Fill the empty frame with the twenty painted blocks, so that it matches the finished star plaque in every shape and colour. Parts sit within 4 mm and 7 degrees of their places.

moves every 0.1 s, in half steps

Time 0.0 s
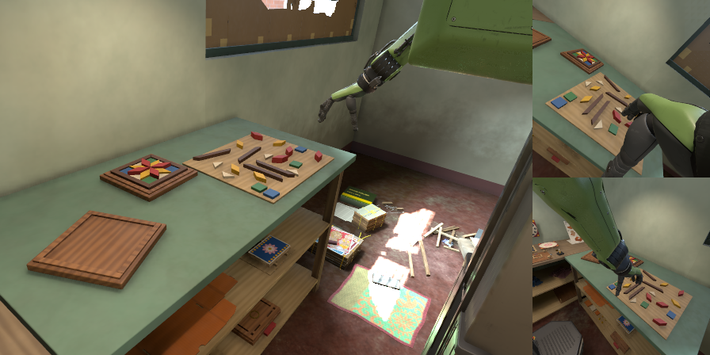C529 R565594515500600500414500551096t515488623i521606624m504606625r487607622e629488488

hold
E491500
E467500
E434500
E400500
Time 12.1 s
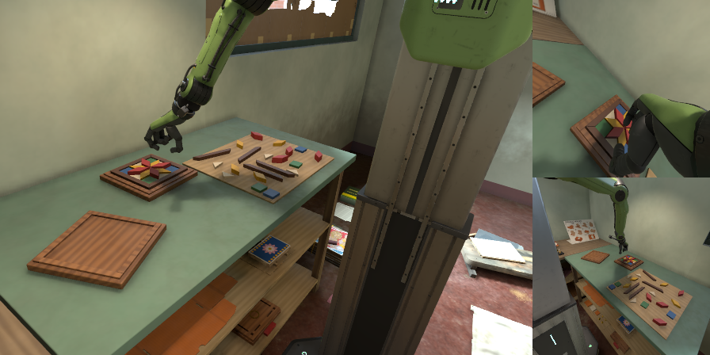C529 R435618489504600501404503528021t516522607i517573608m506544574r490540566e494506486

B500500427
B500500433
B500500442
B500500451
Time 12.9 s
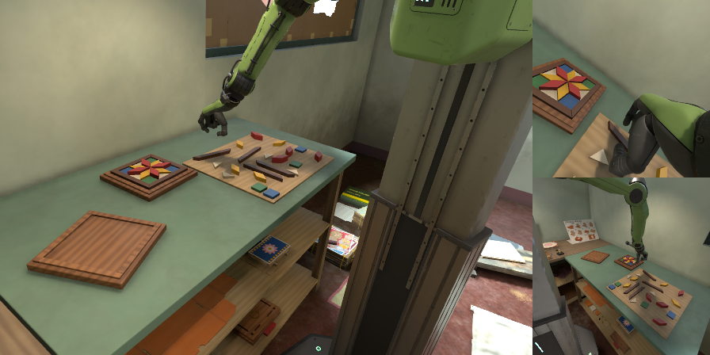C529 R464618527504600500416503554021t516522607i517573608m506544574r490540566e519506509

hold
hold
hold
hold
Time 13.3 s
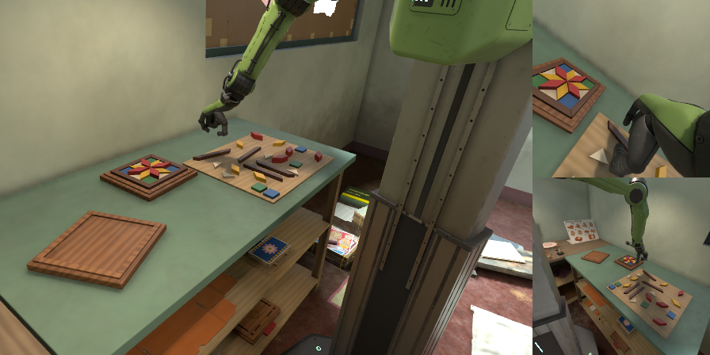C529 R463618527504600500416503554021t516522607i517573608m506544574r490540566e518505509

hold
R500506500e500508500
R500522500e500522500
R500538500e502540499
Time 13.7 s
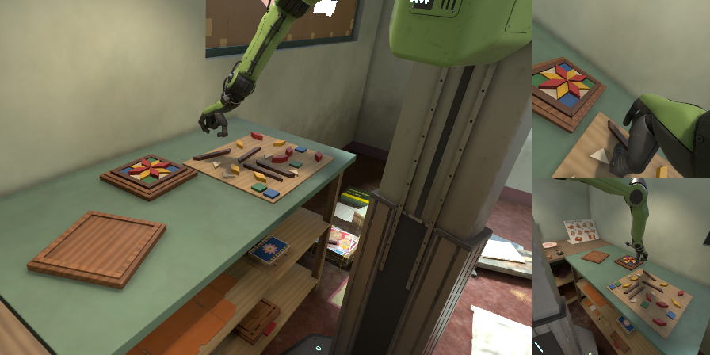C529 R464620527504600500416503554021t516522607i517573608m506544574r490540566e519507509

R499552498e509556500
R499558498e513564499
R500554500e508558499
R498548501e502550499
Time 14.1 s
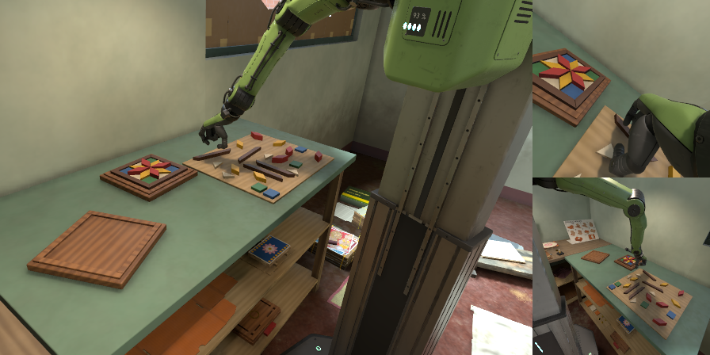C529 R464631527503600500416503553021t516522607i517573608m506544574r490540566e520519509

R498540501e494538501
R500528500e487522499
hold
hold
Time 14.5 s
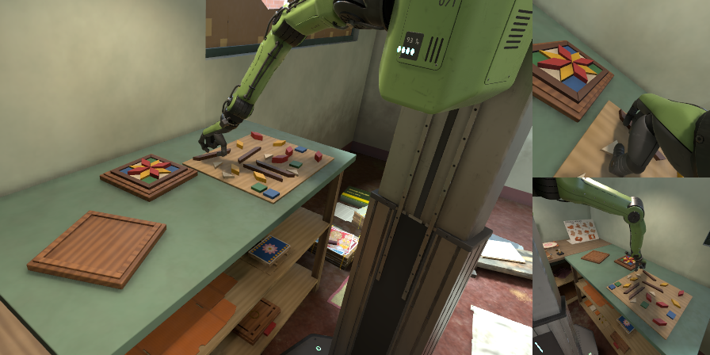C529 R463637527504600500416503554021t516522607i517573608m506544574r490540566e518524509

hold
hold
hold
hold
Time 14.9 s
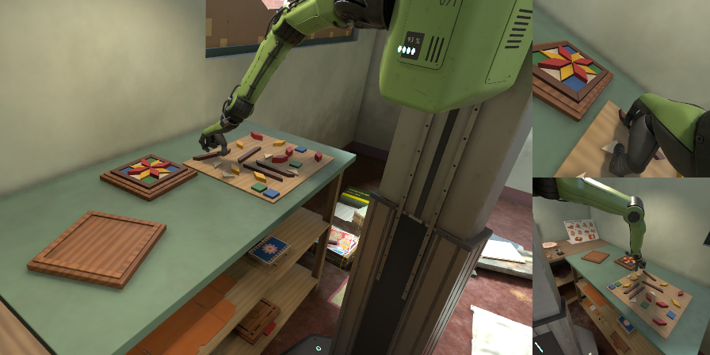C529 R464636527504600500416503554021t516522607i517573608m506544574r490540566e518524509

R500504504
R501506508
R504508509
R503508507500500500500
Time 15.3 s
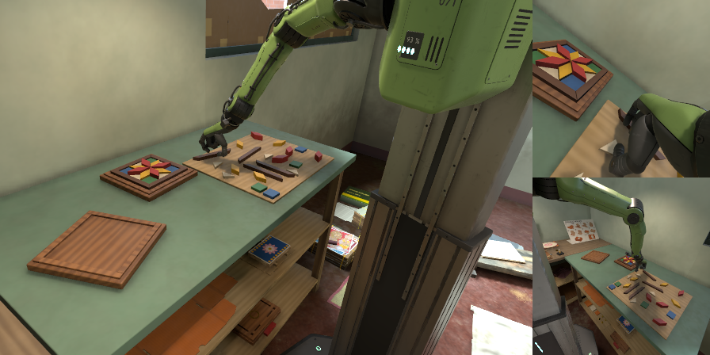C529 R464638529503600500416503553021t516522607i517573608m506544574r490540566e520526509

R502510505500498500500
R502512504
R502512504500498500500
R501512502498498501500
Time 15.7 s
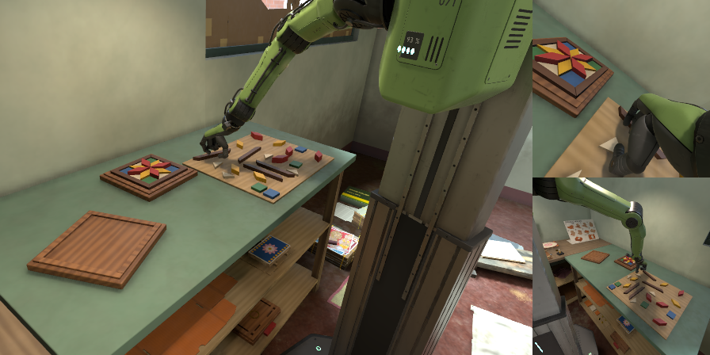C529 R464640529503600500415502552021t516522607i517573608m506544574r490540566e522529508

R502512504500498500500
R501512502501498502500
R501512502
R500512500
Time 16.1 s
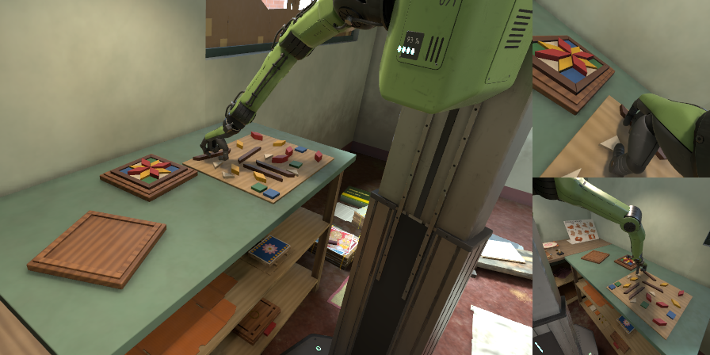C529 R464642530502600500414502551021t516522607i517573608m506544574r490540566e525533507

R500510500
R500512500498498501500
R503512501498498501500
R501512502
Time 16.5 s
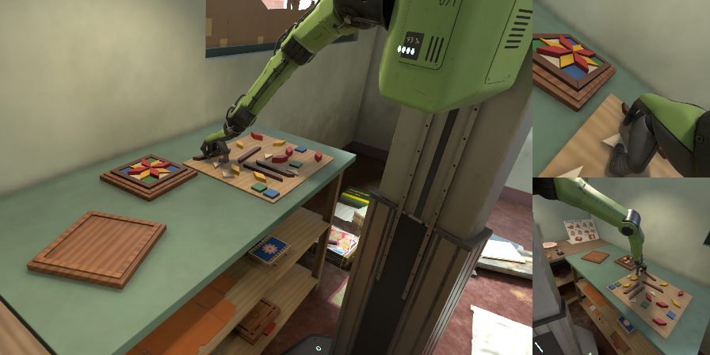C529 R465645530501600499414501550021t516522607i517573608m506544574r490540566e526537506

R500512500501500502500
R500512500
R499512498
R499512498501500502500
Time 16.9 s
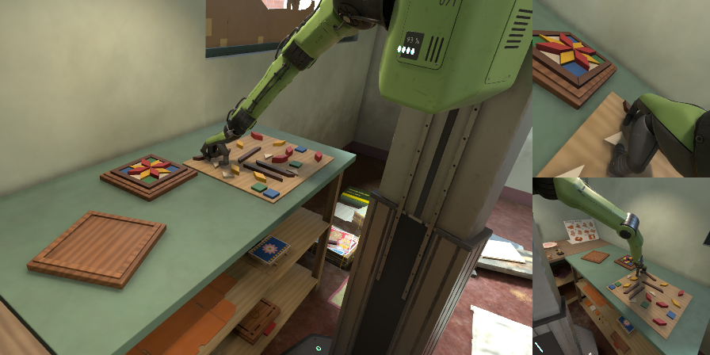C529 R465647530500600500413500550021t516522607i517573608m506544574r490540566e527540505

R500512500
R500512500
R500510500
hold
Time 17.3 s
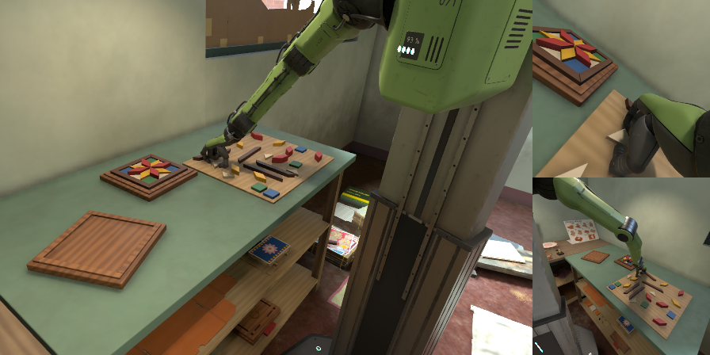C529 R465649530499600500414499550021t516522607i517572607m506544574r490540566e528543503

R500500500
R500500500
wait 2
Rt500499500
hold
Ri499500501
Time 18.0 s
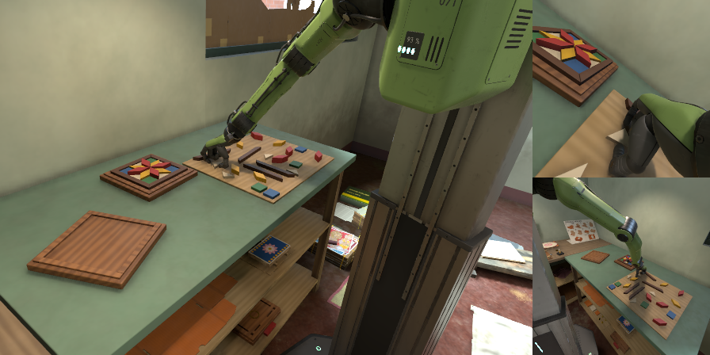C529 R465649530499600500414500550022t516521606i517572607m506544574r490540566e528543503

R501498497
R501494497
R500492496
R500492496
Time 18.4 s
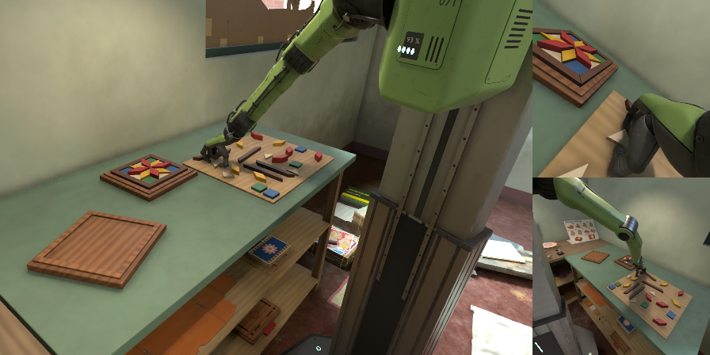C529 R465649530500600500414500550022t516521607i516573608m506544574r490540566e528542504

hold
R501496497500500500500i500500499
hold
hold
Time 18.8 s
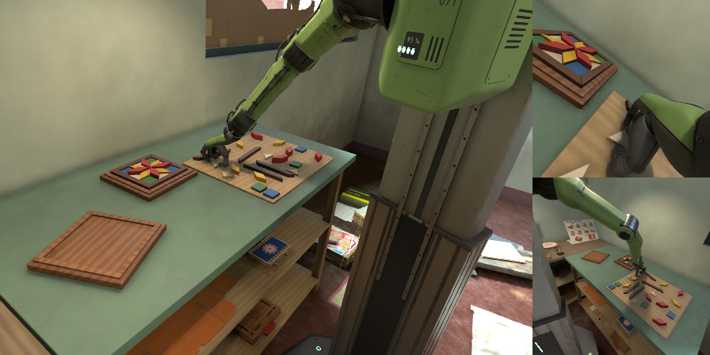C529 R465648529500600500414500550022t516521607i517573607m506544574r490540566e528541505

hold
Rt501505500i501495500
hold
hold
Rt500502500i500495500
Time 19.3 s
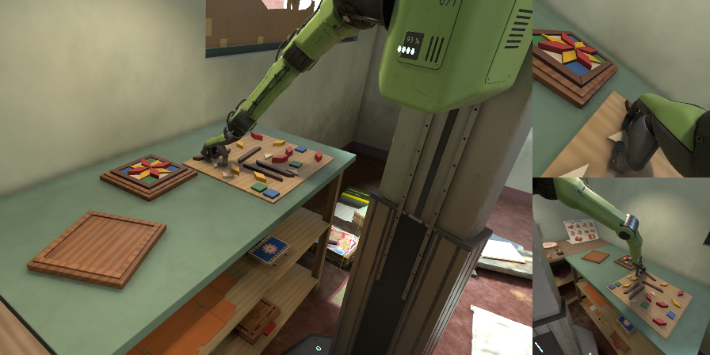C529 R465648529500600500414500550015t517525607i518568607m506544574r490540566e528541505

hold
Rt500502500i500495501
Rt500503500i500495500
Rt500500499i500499499
Rt500501499i500498498m500500498r500500498
